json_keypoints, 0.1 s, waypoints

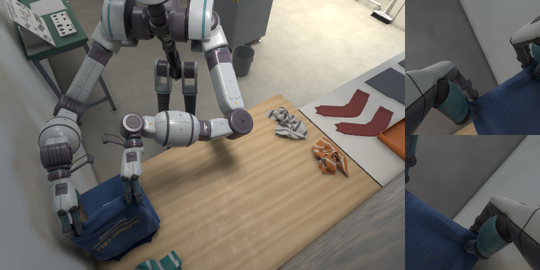R 955 -136 1132, 59 14 -80, 70 41 59, 3, tips 23 39 154, 29 63 155, 6 63 155. L 833 21 1133, 60 9 -79, -73 -34 -59, 5, tips 19 -38 154, 35 -63 155, 4 -65 157. Base. Camera 1117 293 1971, -56 -6 -83, -9 100 0
{"right": {"points": [884.0, -152.9, 1227.4, 946.5, -140.6, 1125.1, 962.8, -131.0, 1138.9], "thumb": [22.6, 39.4, 153.9], "index": [28.8, 63.3, 155.1], "middle": [6.5, 63.1, 155.5]}, "left": {"points": [760.9, 10.6, 1228.6, 824.2, 16.6, 1126.0, 842.3, 25.1, 1140.7], "thumb": [18.7, -38.5, 153.8], "index": [34.8, -62.6, 154.9], "middle": [4.1, -64.9, 156.6]}, "base": [0.0, 0.0, 0.000]}

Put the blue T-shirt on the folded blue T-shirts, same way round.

{"right": {"points": [874.0, -161.2, 1220.7, 937.7, -147.3, 1119.5, 951.6, -139.2, 1131.3], "thumb": [24.3, 72.2, 141.9], "index": [28.0, 42.7, 145.9], "middle": [6.3, 53.1, 149.6]}, "left": {"points": [751.2, 3.0, 1221.8, 815.8, 9.9, 1120.4, 830.7, 16.9, 1132.4], "thumb": [24.5, -71.8, 142.0], "index": [28.2, -43.6, 146.0], "middle": [6.5, -51.4, 149.4]}}
